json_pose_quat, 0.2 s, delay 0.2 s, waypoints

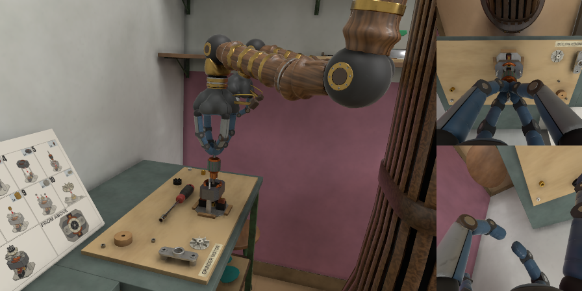R 524 -428 246, 39 -16 -91, 88 36 31, 22, tips 0 -22 161, 145 0 159, 0 20 161, -145 0 159. L 455 -39 208, 1 0 -100, -70 71 0, 1, tips 0 10 178, 12 0 178, 0 -11 178, -9 0 178. Base. Camera 200 815 471, 26 -93 -27, -96 -29 4
{"right": {"position": [0.524, -0.428, 0.246], "rotation": [0.211, 0.564, 0.797, 0.048], "gripper": 0.022, "thumb": [0.000, -0.022, 0.161], "index": [0.145, 0.000, 0.159], "middle": [0.000, 0.020, 0.161], "ring": [-0.145, 0.000, 0.159]}, "left": {"position": [0.455, -0.039, 0.208], "rotation": [0.003, -0.379, 0.925, 0.000], "gripper": 0.001, "thumb": [0.000, 0.010, 0.178], "index": [0.012, 0.000, 0.178], "middle": [0.000, -0.011, 0.178], "ring": [-0.009, 0.000, 0.178]}, "base": [0.000, 0.000, 0.000]}

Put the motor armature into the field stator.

{"right": {"position": [0.524, -0.428, 0.247], "rotation": [0.212, 0.563, 0.798, 0.047], "gripper": 0.024, "thumb": [0.000, -0.022, 0.163], "index": [0.146, 0.000, 0.158], "middle": [0.000, 0.022, 0.162], "ring": [-0.146, 0.000, 0.157]}, "left": {"position": [0.455, -0.038, 0.190], "rotation": [0.004, -0.379, 0.925, 0.003], "gripper": 0.000, "thumb": [0.000, -0.007, 0.168], "index": [-0.014, -0.002, 0.161], "middle": [0.000, 0.015, 0.162], "ring": [0.015, 0.001, 0.161]}, "base": [0.000, 0.000, 0.001]}
